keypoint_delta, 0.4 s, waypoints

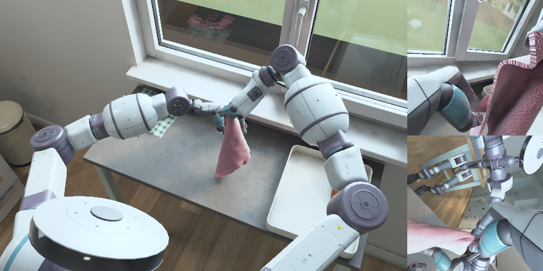R 31 969 832, -55 74 38, -57 0 -82, 0, tips 21 49 154, 32 65 156, 5 63 154. L 74 1151 876, 53 67 -53, -71 0 -71, 14, tips 21 -34 153, 23 -82 154, 8 -54 93. Base. Camera 1315, -3 80 60, 100 4 0

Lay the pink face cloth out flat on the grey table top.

R500500500t502520493i498485494m500496498 L505500501494500493501500498t500499500i500500500m500500500 B500500500
